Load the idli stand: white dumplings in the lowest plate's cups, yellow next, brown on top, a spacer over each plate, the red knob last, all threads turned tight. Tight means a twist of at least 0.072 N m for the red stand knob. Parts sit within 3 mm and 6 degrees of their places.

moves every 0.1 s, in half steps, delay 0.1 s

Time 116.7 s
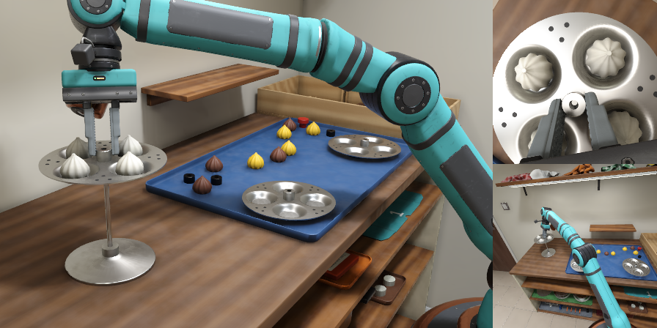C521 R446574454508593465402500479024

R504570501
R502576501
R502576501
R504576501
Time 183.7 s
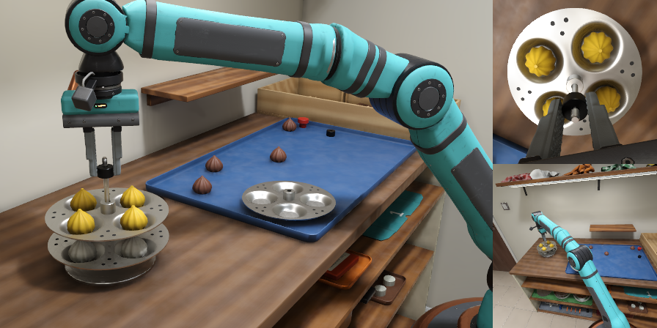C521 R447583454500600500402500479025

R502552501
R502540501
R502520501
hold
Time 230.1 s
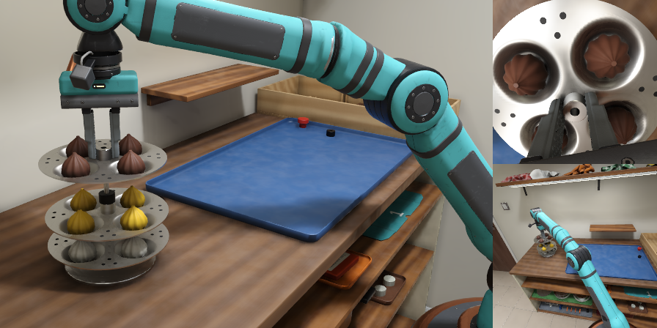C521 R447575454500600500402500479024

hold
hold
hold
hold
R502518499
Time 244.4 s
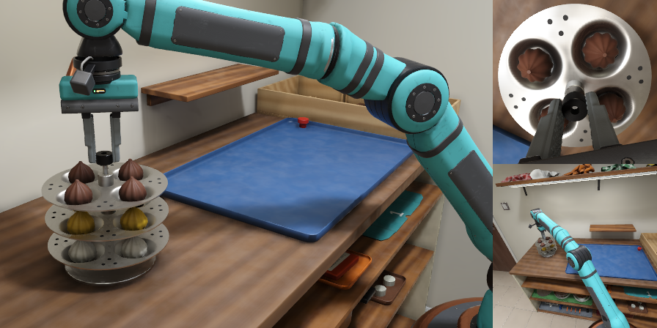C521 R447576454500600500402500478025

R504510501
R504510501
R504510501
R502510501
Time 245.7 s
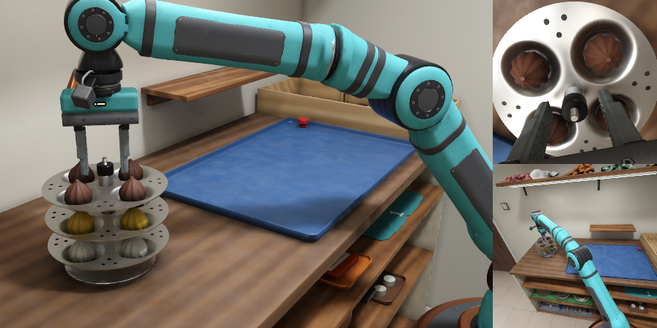C521 R447581454500600500402500478050

R508440509500498500500
R521428536500488500500
R538442568500476500500
R558466597500466500500
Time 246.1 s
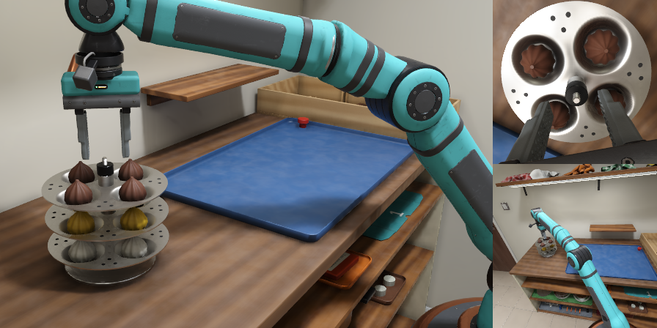C521 R447573456500600500403500476050

R570488605500464500500
R577504605499464502500
R579512599499464502500
R581514598500462500500
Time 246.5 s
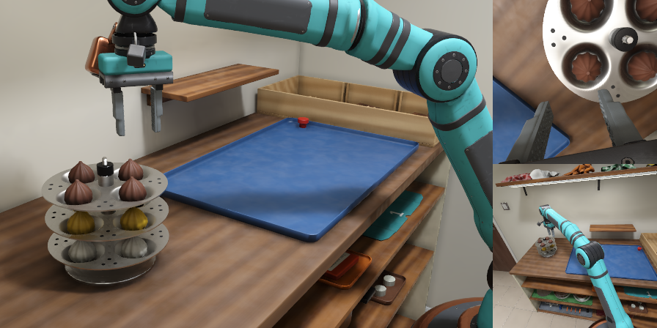C521 R459570475500600500411500455050

R584516596502462501500
R584516596502462501500
R585516597500464500500
R585516597500464500500
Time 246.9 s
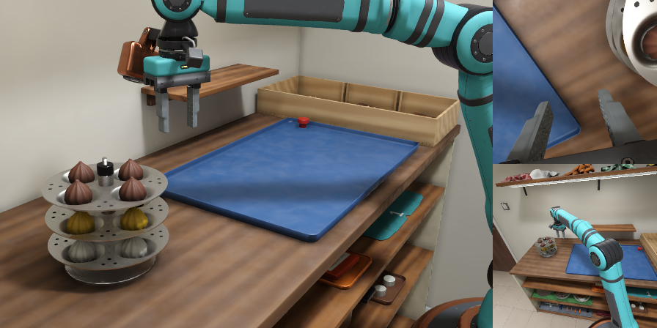C521 R474574493500600500424500435050

R584518595500464500500
R586516595502464501500
R584518596502464501500
R581518598502462501500
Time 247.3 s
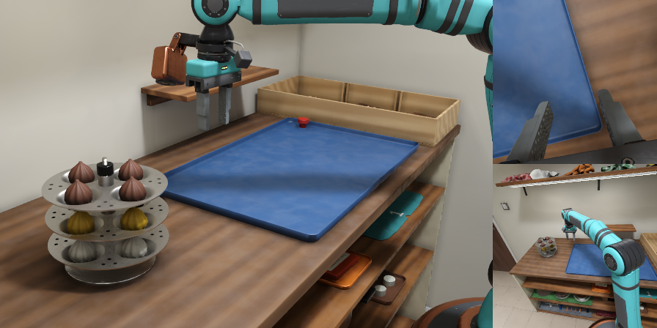C521 R489578511500600500442500419050

R579518599500462500500
R575516602500462500500
R572516606500464500500
R570518607502464501500
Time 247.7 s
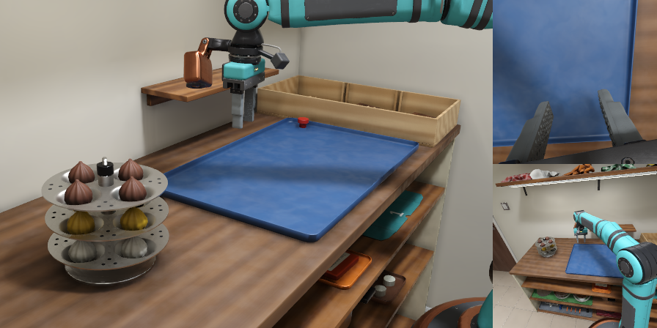C521 R503582530500600499463499407050

R567518608502464501500
R565518610502462501500
R562518611501462498500
R558518612501464498500
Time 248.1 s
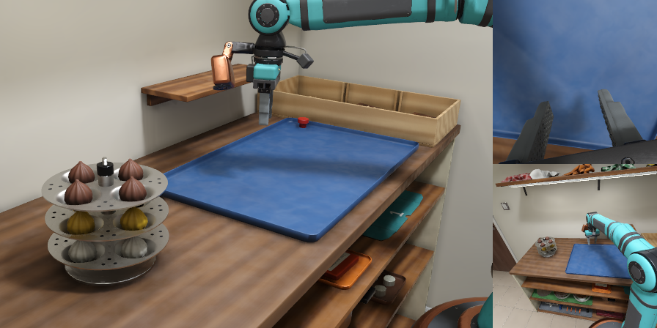C521 R515585550500600500487500401050

R556518613502464501500
R552518616502464501500
R550518618502462501500
R545518620500462500500
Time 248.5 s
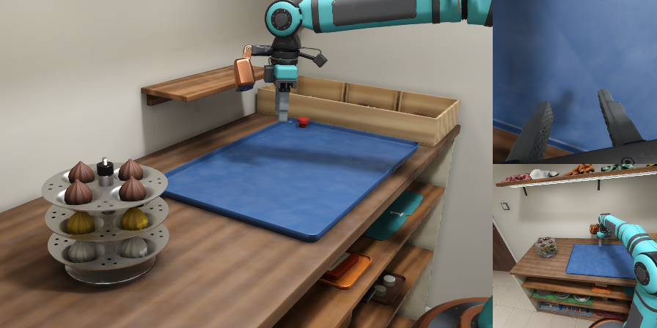C521 R526589571500600500511500401050

R543518620500462500500
R541518621502464499500
R537518620502464499500
R534518621502464499500
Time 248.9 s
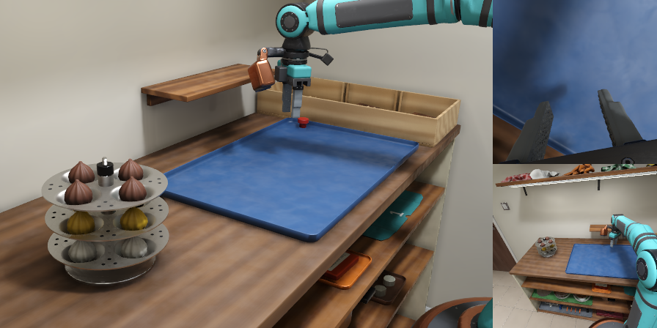C521 R533593594500600499534499406050

R532518623500462500500
R532516623502462501500
R532516623502464501500
R532518623502464499500
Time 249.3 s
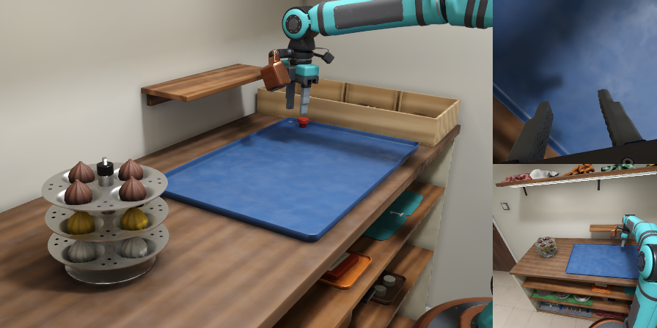C521 R539597616500600499556500417050

R532518623501464498500
R532522623501464498500
R530522620502466501500
R526530606502476501500
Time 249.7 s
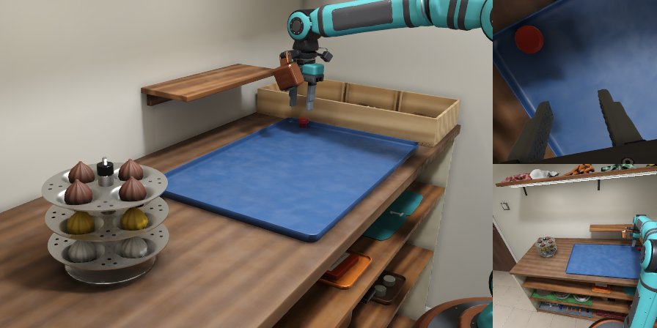C521 R545601640500600499574499432050

R522536586
R515530555
hold
hold
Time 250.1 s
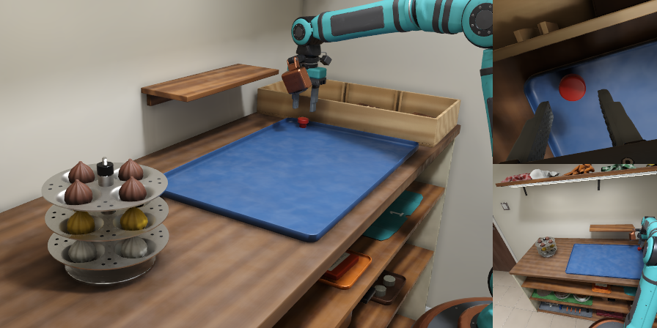C521 R549607657500600499581500441050

hold
hold
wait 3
R499498498
hold
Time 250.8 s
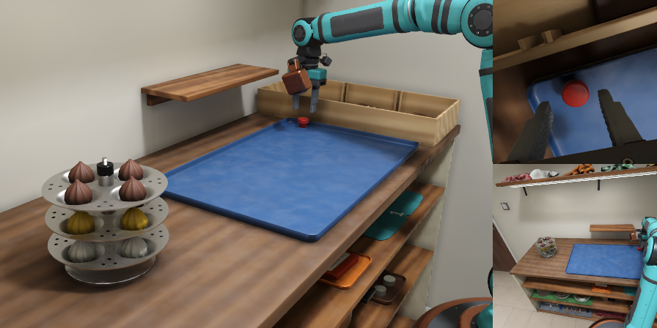C521 R549608657500600500580500441050

hold
hold
R501518496500500500496
R500540494
R500554494500500500496
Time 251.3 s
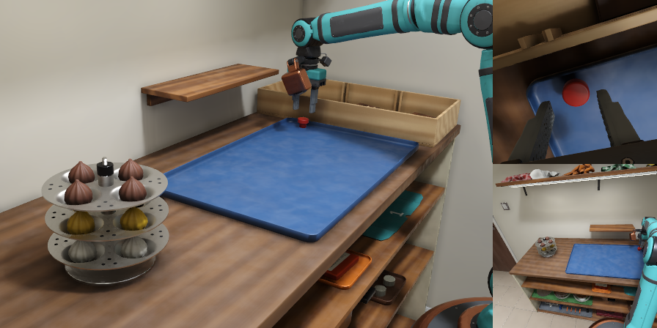C521 R549609657500600500580500441046

R499548496
R501530498500500500496
hold
R502500499500500500496
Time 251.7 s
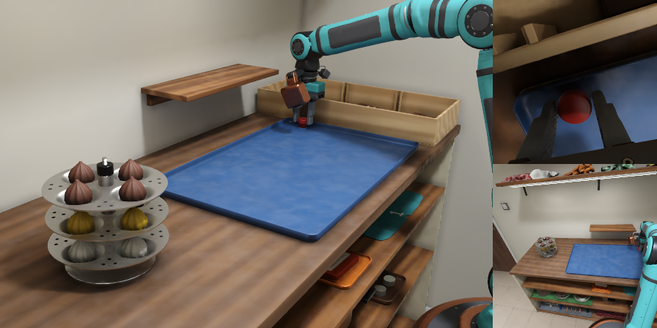C521 R549618657500600500580500441038

hold
R501498498500500500496
R501498498500500500490
R501498498500500500490
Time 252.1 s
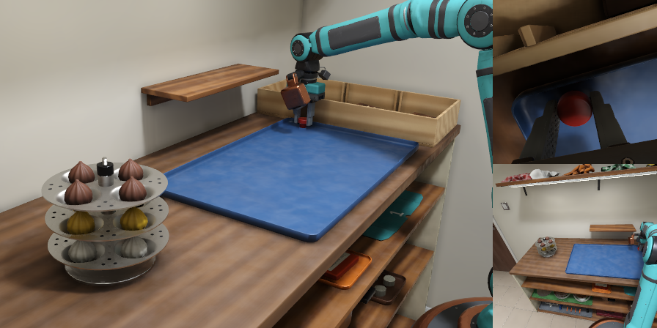C521 R549618657500600500580500441033

R501492498500498500490
R501462496
R498428491500496500500
R491404468502488501500
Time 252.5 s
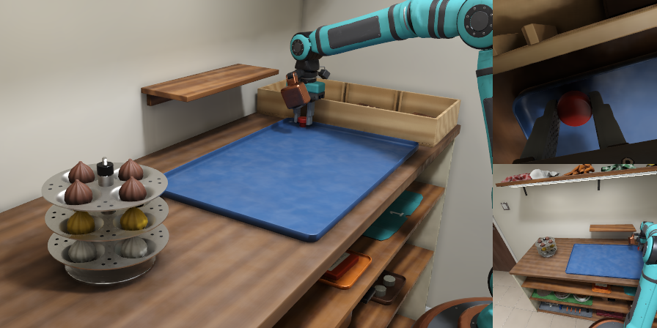C521 R549617657500600500581499441032

R480404442502478501500
R468422413500470500500
R461442396500468500500
R455464386498468499500
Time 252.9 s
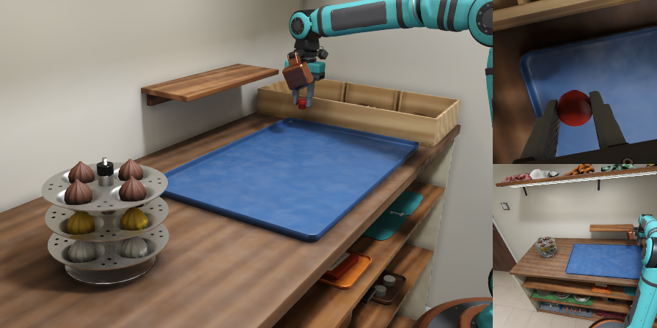C521 R546600648500600501587500451032

R456472382500470500500
R457478380498470501500
R457478380498468501500
R455480380498468501500
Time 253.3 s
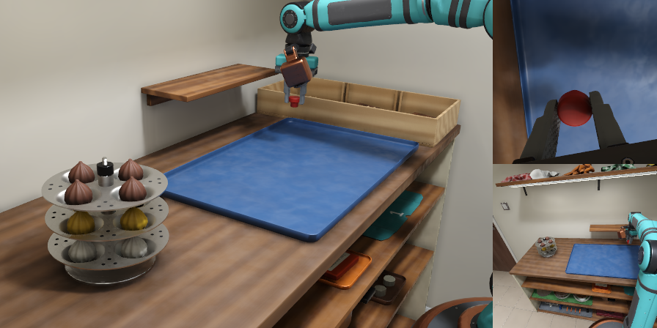C521 R537594626500600501595500470032

R455480380500468500500
R455480380500470500500
R456480382500470500500
R454478382498470501500
